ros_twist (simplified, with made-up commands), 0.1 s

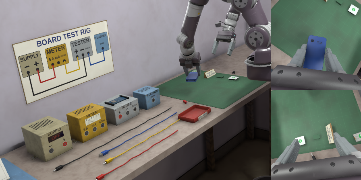R 440 -246 139, 9 58 -81, 99 -17 -1, 94. L 442 83 124, 15 -48 -87, -95 -30 0, 52. Base. Camera -439 1610 686, 60 -72 -33, -79 -60 -12

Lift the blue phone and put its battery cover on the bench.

right_twist: {linear: {x: 0.000, y: -0.003, z: -0.001}, angular: {x: 0.00, y: 0.00, z: 0.00}}
right_gripper: {position: 0.094}
left_twist: {linear: {x: -0.019, y: -0.209, z: 0.031}, angular: {x: 0.00, y: 0.02, z: -0.61}}
left_gripper: {position: 0.042}
cmd_vel: {linear: {x: 0.000, y: 0.000}, angular: {z: 0.00}}
